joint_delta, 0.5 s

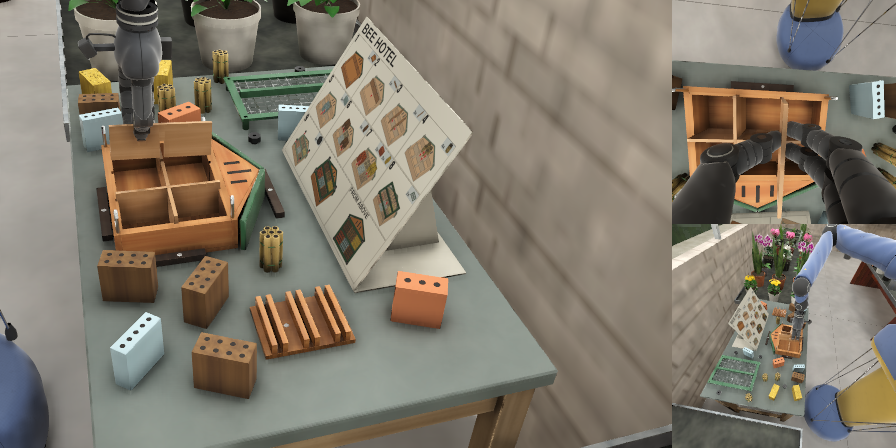R joints 93 63 -117 128 -67 -10 71, 514 -339 143, -4 8 -100, 16 98 7, 0, tips 0 -12 176, 15 10 178, -15 10 178. Torso joints 900. Base. Camera 281 -1409 754, 40 69 -60, 89 -45 7

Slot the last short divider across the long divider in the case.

R488498499491509498491500t500524487i500482491m500481491 B500500500
